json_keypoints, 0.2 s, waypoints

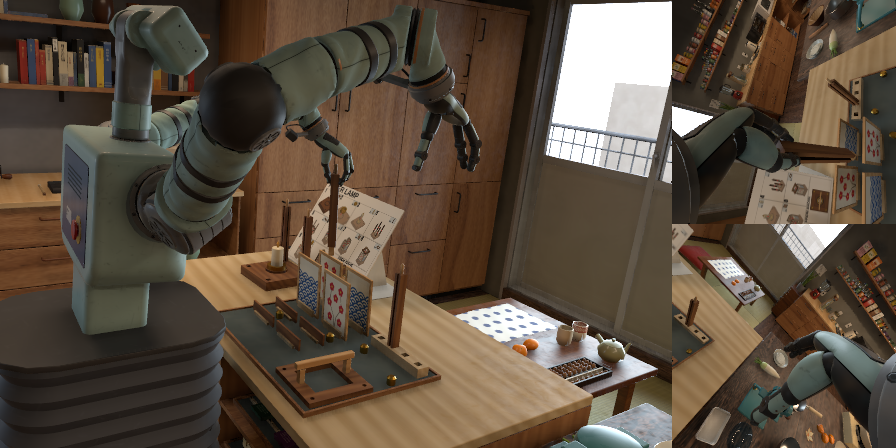R 380 -408 525, 0 0 -100, 100 0 0, 81, tips 13 -10 103, 18 89 104, 3 89 105. L 524 113 384, 14 15 -98, -78 63 -1, 15, tips 11 -26 106, 18 -54 106, 2 -53 105. Base. Camera -240 -1074 664, 53 81 -27, 85 -53 8
{"right": {"points": [379.4, -408.0, 644.6, 329.3, -407.7, 524.5, 429.9, -407.8, 524.7], "thumb": [12.6, -10.3, 103.3], "index": [17.8, 89.0, 104.3], "middle": [3.4, 89.5, 105.3]}, "left": {"points": [507.5, 95.3, 501.7, 510.6, 124.3, 384.1, 537.4, 102.6, 384.5], "thumb": [11.4, -26.3, 105.6], "index": [18.4, -53.9, 105.7], "middle": [1.8, -52.9, 105.3]}, "base": [0.0, 0.0, 0.000]}

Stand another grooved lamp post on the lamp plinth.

{"right": {"points": [379.6, -407.5, 644.8, 329.2, -407.4, 524.8, 429.8, -407.4, 524.7]}, "left": {"points": [484.6, 157.9, 491.8, 495.9, 181.7, 374.3, 509.5, 165.9, 374.2], "thumb": [12.2, -39.9, 102.4], "index": [18.7, -47.5, 103.9], "middle": [2.5, -46.3, 102.8]}, "base": [0.1, -0.9, 0.000]}
